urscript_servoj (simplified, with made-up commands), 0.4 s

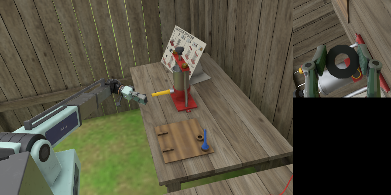R joints 21 71 180 180 -71 -104 44, 626 -449 79, -64 -74 -22, 40 -7 -91, 51. Torso joints 656. Base. Camera -569 -367 936, 82 -7 -57, -17 -98 -13
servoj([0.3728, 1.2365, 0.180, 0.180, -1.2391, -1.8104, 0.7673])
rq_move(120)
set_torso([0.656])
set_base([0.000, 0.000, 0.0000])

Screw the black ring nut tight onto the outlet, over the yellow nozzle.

servoj([0.3912, 1.2342, 0.205, 0.205, -1.2708, -1.8444, 0.6043])
rq_move(145)
set_base([0.000, 0.000, -0.0002])
